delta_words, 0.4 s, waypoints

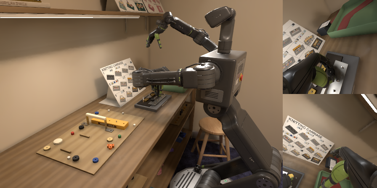R 90 189 1438, 0 100 0, -80 0 59, 96, tips 15 -12 123, 21 106 124, 4 106 125, -13 107 122, -28 104 102. L 121 523 1306, 0 100 0, 38 0 -92, 19, tips 14 -29 124, 24 -63 125, 6 -63 125, -10 -43 55, -22 -42 50. Base. Camera 574, -1 37 93, 100 1 0

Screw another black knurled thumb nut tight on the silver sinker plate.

R right 0t500500500 L right 1 up 1 tipaway 0 close 14t500497499i499501499m500501499r500500500l500500500 B500500500
